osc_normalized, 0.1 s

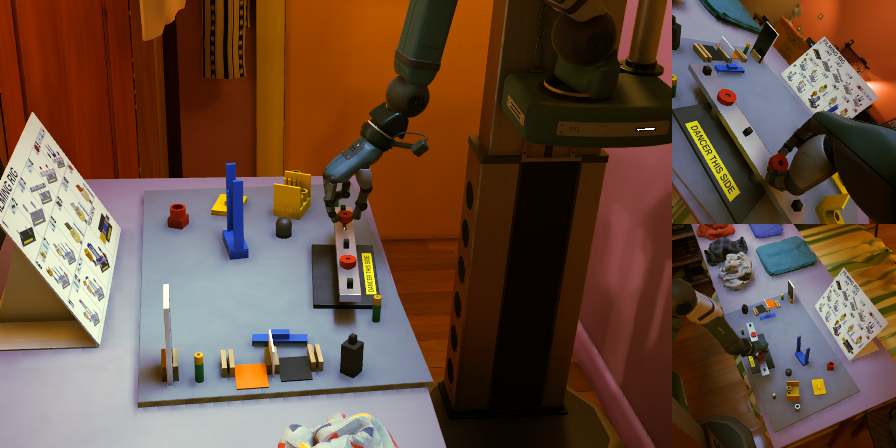R 180 -437 103, 0 1 -100, 23 -97 -1, 14, tips 16 26 124, 15 65 125, 6 44 65. Base. Camera 1711 -646 885, -88 11 -46, 11 99 4

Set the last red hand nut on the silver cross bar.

[0.001, 0.004, -0.013, 0.000, 0.000, 0.000, 1.00, 0.000, 0.000, 0.000, 0.000, 0.000, 0.000, 0.000, 0.000, 0.000, 0.000, 0.000, 0.000]
